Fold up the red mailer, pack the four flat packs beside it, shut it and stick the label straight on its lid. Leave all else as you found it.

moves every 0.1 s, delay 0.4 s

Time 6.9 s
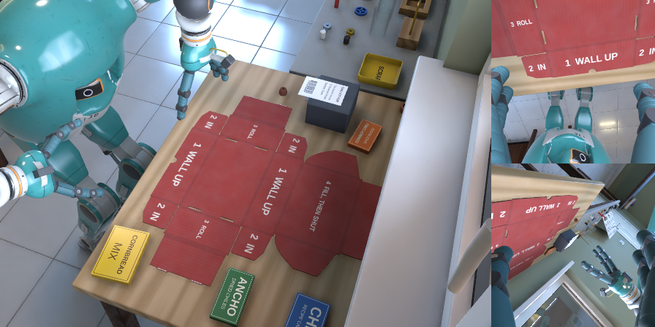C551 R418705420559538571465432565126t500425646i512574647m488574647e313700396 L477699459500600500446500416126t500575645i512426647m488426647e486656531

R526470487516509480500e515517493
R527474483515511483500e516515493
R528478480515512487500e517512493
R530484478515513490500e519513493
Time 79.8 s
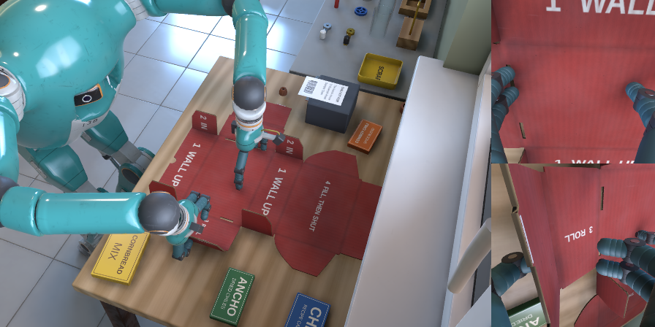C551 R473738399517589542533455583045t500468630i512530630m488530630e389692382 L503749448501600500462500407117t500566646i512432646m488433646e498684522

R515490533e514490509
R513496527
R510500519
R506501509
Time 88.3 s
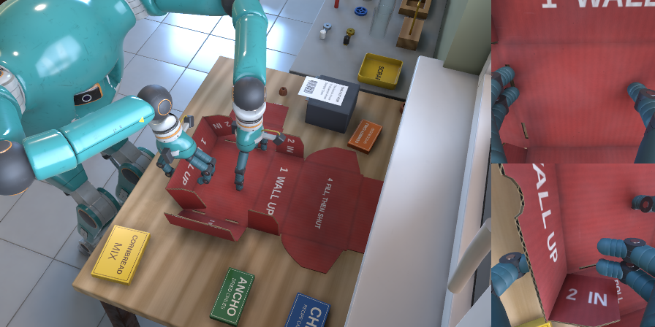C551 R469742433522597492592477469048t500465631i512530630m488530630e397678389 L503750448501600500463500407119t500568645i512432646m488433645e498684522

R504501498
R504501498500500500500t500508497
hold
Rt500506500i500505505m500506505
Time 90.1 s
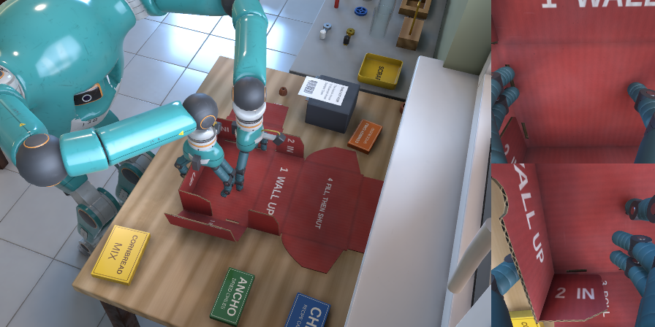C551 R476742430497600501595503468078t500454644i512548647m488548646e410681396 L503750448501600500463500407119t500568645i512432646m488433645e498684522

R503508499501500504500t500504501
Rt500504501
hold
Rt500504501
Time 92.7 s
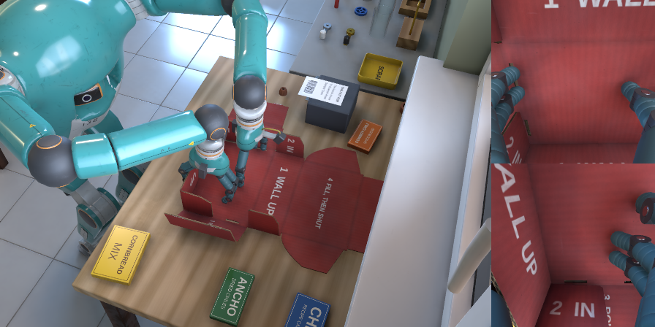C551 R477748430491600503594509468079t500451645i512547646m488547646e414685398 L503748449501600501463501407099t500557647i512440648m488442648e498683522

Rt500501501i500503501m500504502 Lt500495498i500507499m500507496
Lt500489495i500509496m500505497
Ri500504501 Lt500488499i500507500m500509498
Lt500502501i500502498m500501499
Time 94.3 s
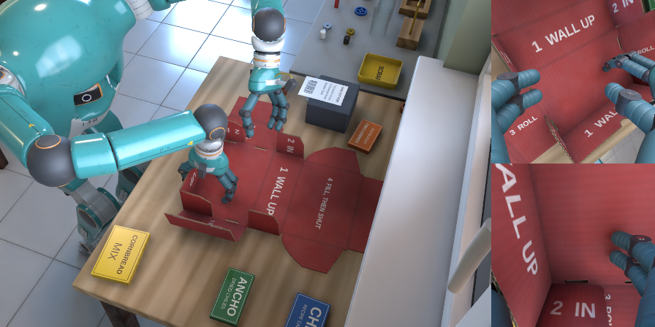C551 R477747430492600503594509468079t500451646i512548647m488548646e413684398 L512722454495585448428460443066t500542642i512459643m488460643e505682554

Ri500505501m500506501 L520521489472510485500e500547509
L511529486479507488500e499545501
Rt500501500 L505532487489503494500
L502531490
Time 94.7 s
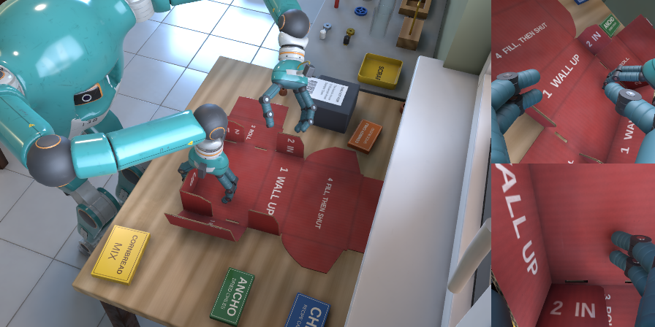C551 R477747430492600503594509468079t500451646i512548647m488548646e413684398 L526722454491555417411459482066t500542642i512459643m488459643e506695570

L501526493
L498519496
Rm500507501 L495512500
Ri500506500 L493504502500500500500
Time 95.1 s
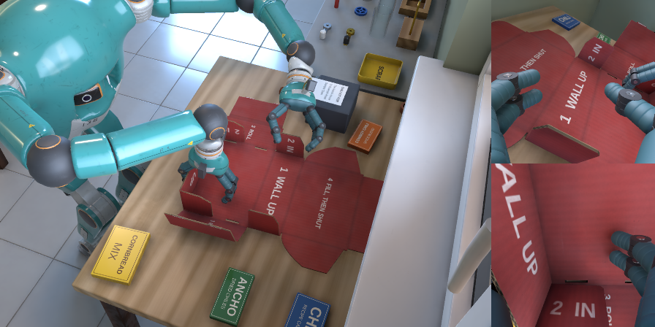C551 R477747430492600503594509468079t500451645i512548647m488548646e413685398 L529733449490534407405469499066t500542642i512459643m488459643e506714572

L492499502499501500500
L492496503496502499500
L493492505494503498500
L490489506492504497500
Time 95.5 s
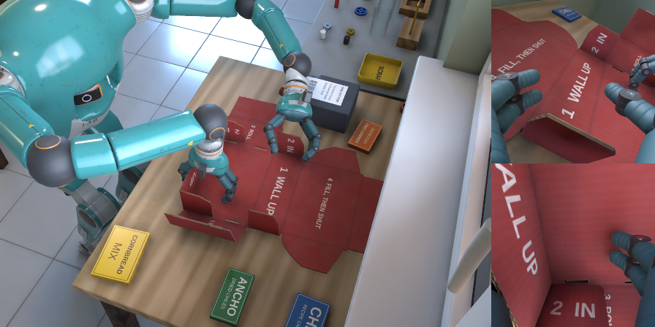C551 R477747430492600503594509468080t500451645i512548647m488548646e413685398 L527739448490534407405469499066t500542642i512459643m488459643e505718571

L486487506490504498500
L483488507490504499500
L481491508492503499500m500504500
L479494508494503499500m500506500
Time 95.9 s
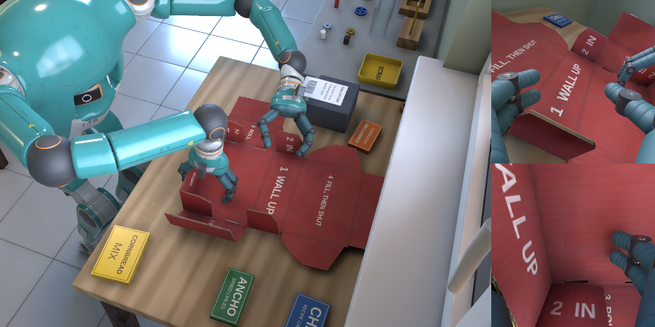C551 R477748430491600503594509468080t500451645i512548646m488548646e413685398 L523735450487528405404472505067t500542642i512459643m488458643e504720575

L477497507496502498500m500508500
Rm500507501 L476502507497501496500m500509500
L475507507498501494500m500510500e495497514
Ri500506501 L475512507499501492500m500510500e494499514
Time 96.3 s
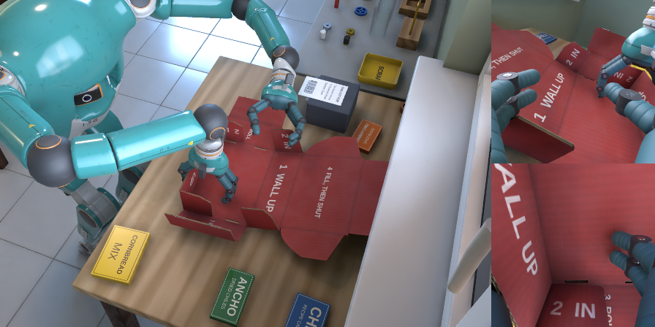C551 R477748430491600503594509468080t500451645i512548646m488548646e413684398 L516729454483515403403478513069t500542642i512459643m488453642e501726580

Rm500507502 L476516507499502490500m500510500e493505513
L482516505499502492500e494507510
L492513502499501498500e496506505
Rm500507501 L499510499500500502500e498505501
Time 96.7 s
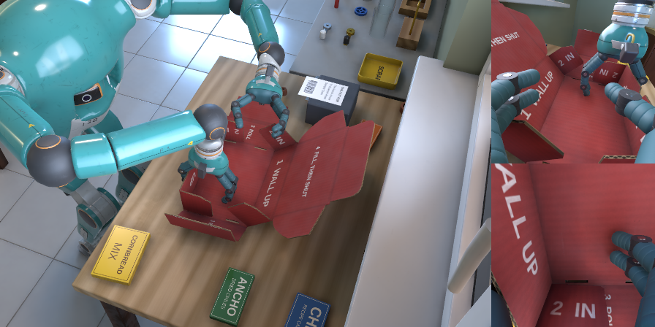C551 R476748430491600503594509468080t500451645i512548646m488548646e413685398 L506727458483512402402490516067t500542642i512459643m488457642e499726586

Lm500502500
Lm500501500
Lm500500501
L501510499m500499501
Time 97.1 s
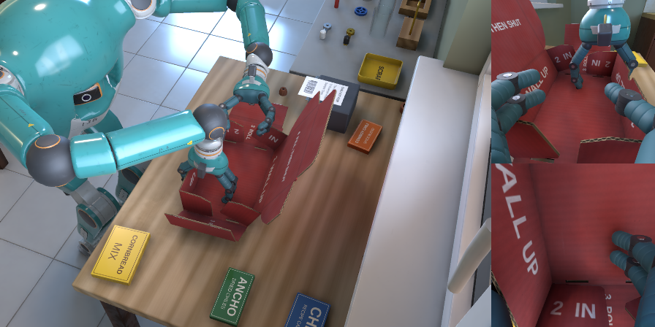C551 R476747430492600503594509468080t500451645i512548647m488548647e413684398 L500730460483512402402503518064t500542642i512459643m488463642e497726590

L499512499m500498500
L498513499
Ri500505500 L499514499m500499500
L500514500m500499500
L500514500m500498500
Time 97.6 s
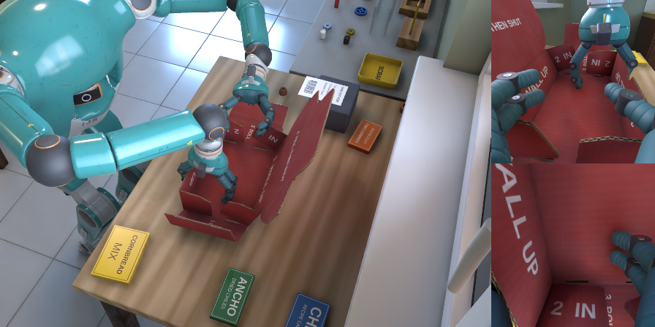C551 R476747430492600503594509468080t500451645i512548647m488548647e413684398 L499730460483512402402503518065t500542642i512459643m488462643e497726590

L499514499
Rm500506501 L499514499m500498500
Ri500504500 L500514499m500498500
Rt500502501
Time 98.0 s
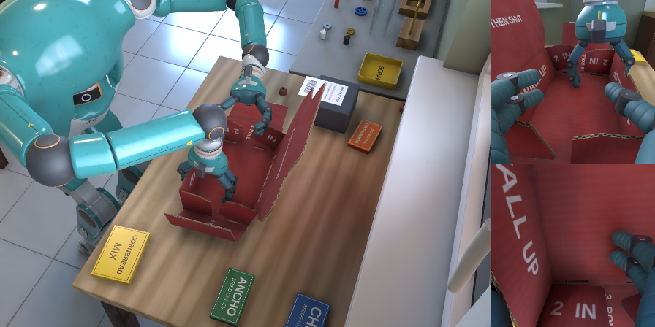C551 R476747430492600503594509468081t500451645i512549647m488549647e413684398 L498731461483512402402505517065t500542642i512459643m488461643e497726591

L502513498m500497500
hold
Rm500505501
Ri500503500 Lm500497500
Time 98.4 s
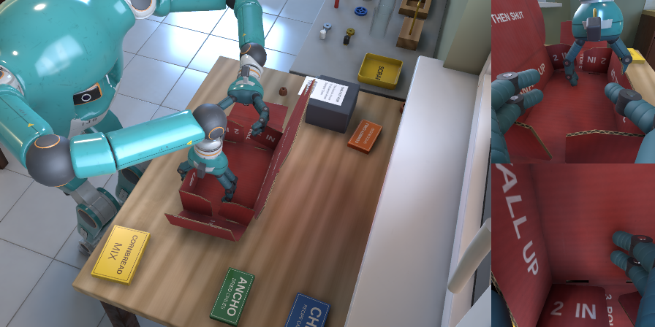C551 R476748430492600503594509468081t500451645i512549647m488549646e413684398 L496731461483512402402505517065t500542642i512459643m488460643e497725592

hold
Rt500502500 Lt500495495i500509489m500507489
Lt500489489i500512488m500511488
Lt500489489i500511491m500510491
Ri500502501 Lt500493493i500510497m500509497
Rt500501500m500504502 Lt500497497i500510499m500508499
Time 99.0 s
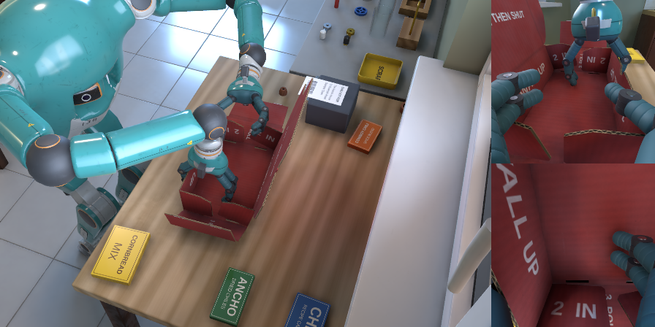C551 R476748430492600503594509468081t500451646i512549646m488549646e413684398 L496731461484512402402505517066t500542642i512459643m488460643e497725592

Lt500497499i500506499
Lt500495500i500506499m500505500
Rt500501500 Lt500492500
Lt500495500i500504500
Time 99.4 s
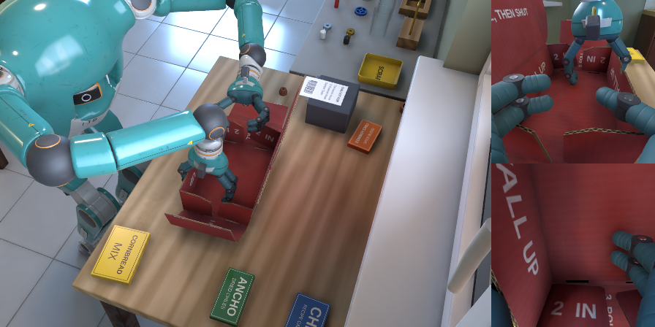C551 R476748430491600503594509468080t500452646i512549646m488549646e413684398 L496732461483512402402504517039t500530630i512472631m488474631e497725592

Lt500496500i500502500
Rt500501500m500505501 Lt500496500
L503510498t500499499i500501499m500499500
L503511498t500497498i500503499m500501500
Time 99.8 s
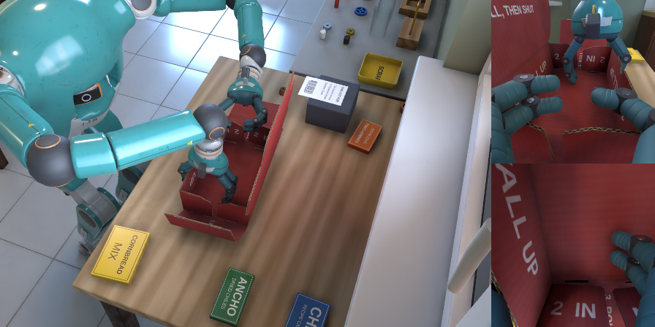C551 R476747430492600503594509468080t500451646i512548647m488548646e413684398 L496732461483512402402503517026t500525630i512480630m488483630e497726592

Lt500499500i500500501m500497501
L504511497i500499501m500495502
Lm500494502
L504512497m500493503
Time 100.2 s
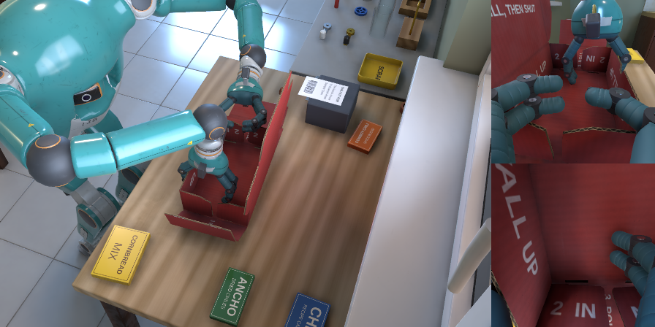C551 R477748430492600503594509468080t500451645i512548647m488548646e413684398 L496732461483512402402503517019t500520629i512482630m488485630e497726592

Lm500492503
L505513497m500492503
L505513497m500491503
R499521498t500501500 Lm500491503
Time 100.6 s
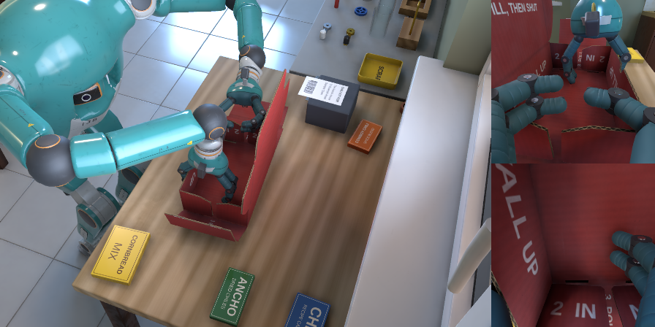C551 R476748430492600503594509468080t500451645i512548646m488548646e413684398 L496733461483512402402503517017t500519629i512483631m488487629e496726592

Rt500501500i500502501 Lm500490503
Rt500501500
Rt500500501 L505513496m500490503
hold
Rt500501500i500501501m500504502 Lm500490502
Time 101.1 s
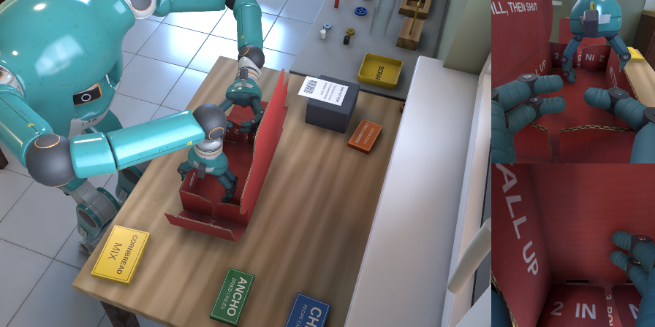C551 R476748430492600503594509468080t500451645i512549646m488549646e413685398 L495733461483512402402504517018t500519629i512482631m488485630e496726592

hold
Rt500502500
hold
L506512496m500491502
Lt500499500
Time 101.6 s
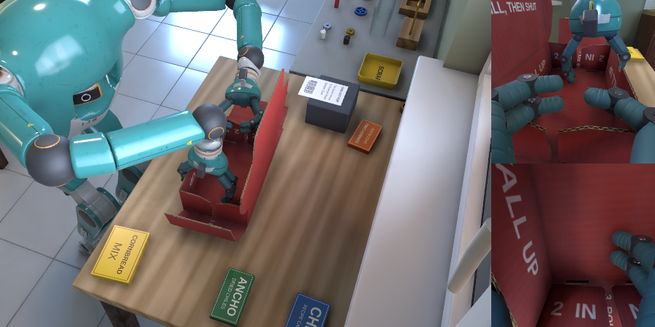C551 R476748430492600503594509468082t500450646i512549646m488549646e413685398 L495733461483512402402504517019t500519629i512482631m488483631e497726592

hold
L506512497
Rt500502501
hold
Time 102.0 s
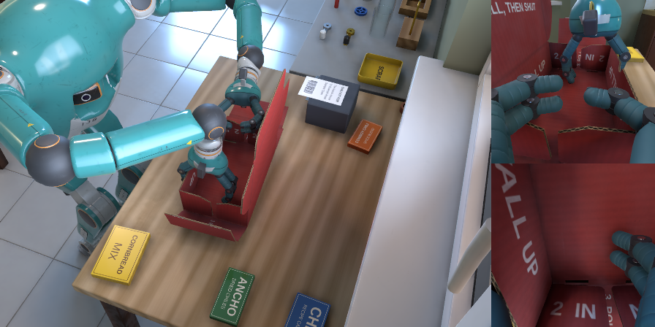C551 R476748430492600503594508468081t500451645i512548647m488548647e413684398 L495733461484513402402504517020t500519629i512482631m488482631e497725592

Rm500504501 Lt500501500
Rt500502500 Lm500493502
Ri500501501 L506514497
Rt500502500 L506517497
L506518497501501506500
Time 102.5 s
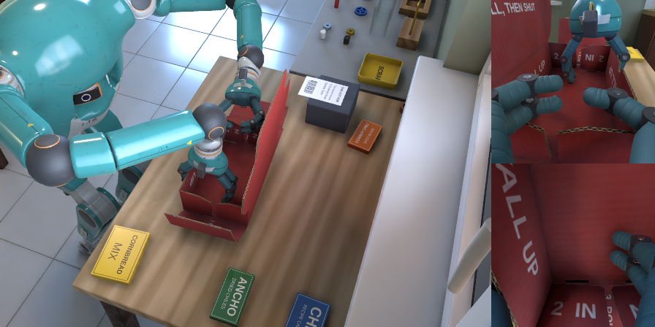C551 R476748430492600503594508468080t500451646i512548647m488548647e413684398 L495733461483513402402504517019t500518629i512482631m488482631e497725592

Rm500503501 L507518497501501507500
L507519496501500507500m500492503
Ri500500501 L507519496
L508519496501501506500
Ri500499501 L508520496m500488503
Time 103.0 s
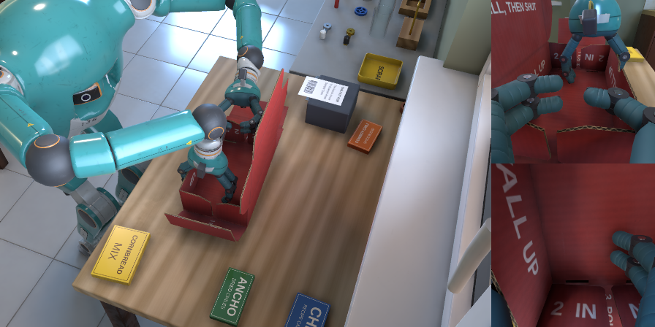C551 R476748430492600503594509468080t500452646i512549647m488549647e413685398 L494733461483512402402504517019t500519629i512482631m488483630e497726592

hold
R500522498m500502502 Lm500487504
Rt500501500 L507521496t500500501m500486504
Ri500498501m500501502 Lm500485504
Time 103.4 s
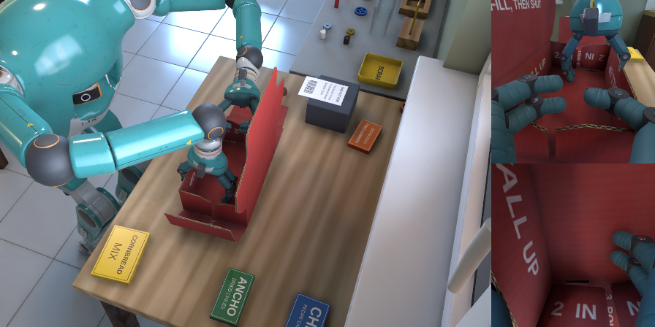C551 R476748430492600503594508468081t500451646i512549647m488549646e413685398 L494734461484513402401502516017t500519629i512482631m488486630e497725592

hold
Rm500501501 Lm500485504
Ri500498500 Lt500500499m500484504
Rt500502500 L509520495m500484503
L510520494m500484503
L511520494m500483503
Ri500497501m500500502 L512520494
L512520493
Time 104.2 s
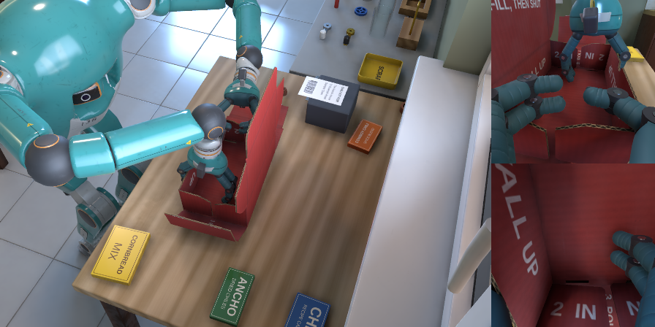C551 R476748430492600503594508468081t500451645i512549647m488549646e413685398 L494734461484513402401503516018t500518630i512482631m488485631e497725592

Ri500496501 L510520493m500484503
Rm500497502 L509521494
Rt500501501m500498502 L508521494m500489503
Rt500503501i500496501m500496501 L509521494m500490503
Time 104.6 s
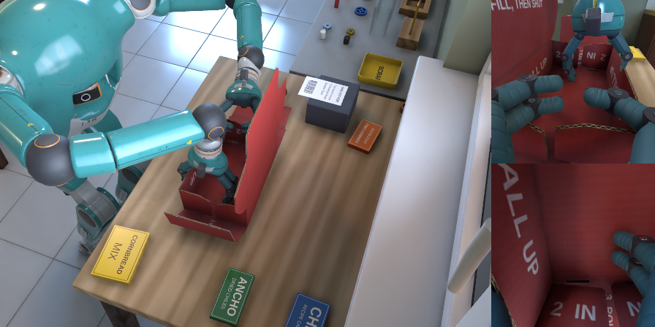C551 R477748430492600503594508468081t500451645i512549646m488550646e414685398 L496734461484513402401503516019t500519629i512482631m488483630e497725591

Rt500506501i500495501m500494501 Lm500491503
R498522498 Lt500499500i500501499m500495501
R498523498t500504500 Lt500497499i500503499m500500499
Lt500495498i500504498m500502498
